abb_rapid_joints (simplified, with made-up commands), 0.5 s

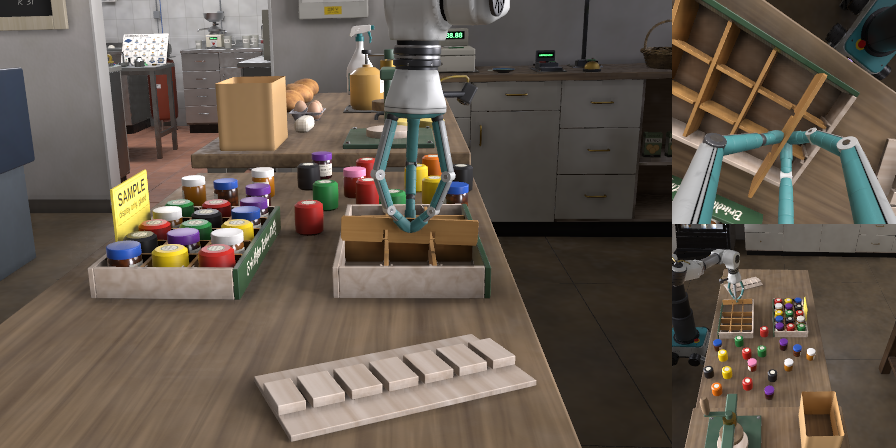R joints 72 60 -93 127 69 -78 -26, 458 -225 80, 4 3 -100, -8 100 3, 0, tips 0 -6 197, 3 5 198, -3 5 198. Torso joints 462. Base. Camera 404 735 351, 15 -95 -27, -99 -15 -3
MoveAbsJ [71.7,60.3,-93.1,127.2,69.4,-78.2,-25.5], v10, fine, tool0;
g_MoveTo 0.0;
Set_thumb [0.0,-6.0,197.5];
Set_index [3.3,5.2,197.6];
Set_middle [-3.3,5.3,197.5];
Set_torso [461.5];
Set_base [0.0,0.0,0.0];

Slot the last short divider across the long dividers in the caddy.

MoveAbsJ [69.8,60.7,-93.9,127.2,66.2,-76.2,-24.8], v30, fine, tool0;
g_MoveTo 66.5;
Set_thumb [0.0,30.6,178.5];
Set_index [-38.4,-22.6,167.4];
Set_middle [38.7,-21.9,168.5];
Set_base [0.0,-0.1,0.0];
